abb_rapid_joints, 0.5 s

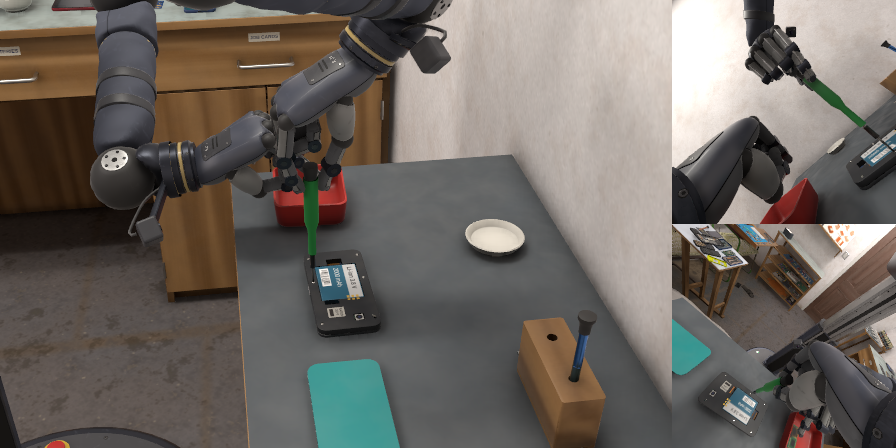R joints 75 16 -104 75 106 -96 -139, 429 -91 1022, -2 2 -100, -95 -31 1, 1, tips 15 37 124, 15 61 125, 7 45 63, -10 43 56, -22 42 51. L joints 13 10 -85 77 -82 -93 103, 418 22 961, 83 26 -49, -51 2 -86, 0, tips 21 -44 81, 17 -48 124, 6 -44 74, -10 -40 66, -23 -38 60. Torso joints 920. Base. Camera 509 -868 1489, -6 83 -56, 100 7 -1
T_ROB_R: MoveAbsJ [74.5,16.0,-103.6,75.2,106.2,-96.4,-139.1], vmax, fine, tool0;
T_ROB_R: g_MoveTo 1.1;
T_ROB_R: Set_thumb [15.4,36.9,124.4];
T_ROB_R: Set_index [15.4,61.4,124.9];
T_ROB_R: Set_middle [6.7,44.7,63.1];
T_ROB_R: Set_ring [-9.8,43.1,56.1];
T_ROB_R: Set_little [-21.8,41.5,50.9];
T_ROB_L: MoveAbsJ [12.8,10.3,-85.1,77.2,-81.7,-93.4,102.5], vmax, fine, tool0;
T_ROB_L: g_MoveTo 0.0;
T_ROB_L: Set_thumb [21.1,-44.0,80.6];
T_ROB_L: Set_index [17.2,-47.9,124.4];
T_ROB_L: Set_middle [6.1,-43.7,74.1];
T_ROB_L: Set_ring [-10.2,-40.4,66.4];
T_ROB_L: Set_little [-22.6,-38.3,60.1];
Set_torso [919.7];
Set_base [0.0,0.0,0.0];

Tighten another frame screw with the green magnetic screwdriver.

T_ROB_R: MoveAbsJ [72.6,22.9,-100.4,76.9,112.7,-86.1,-120.5], vmax, fine, tool0;
T_ROB_R: g_MoveTo 0.0;
T_ROB_R: Set_thumb [16.8,54.7,117.7];
T_ROB_R: Set_index [18.2,42.5,118.0];
T_ROB_R: Set_middle [6.7,44.8,63.1];
T_ROB_R: Set_ring [-10.0,42.4,55.7];
T_ROB_R: Set_little [-21.2,40.8,51.5];
T_ROB_L: MoveAbsJ [12.8,10.3,-85.1,77.2,-81.6,-93.4,102.5], vmax, fine, tool0;
T_ROB_L: Set_thumb [21.1,-43.9,80.6];
T_ROB_L: Set_index [16.8,-47.8,125.0];
T_ROB_L: Set_middle [5.9,-43.9,74.8];
T_ROB_L: Set_ring [-9.9,-40.3,66.1];
T_ROB_L: Set_little [-22.6,-38.4,60.0];
Set_base [0.2,-0.1,0.0];
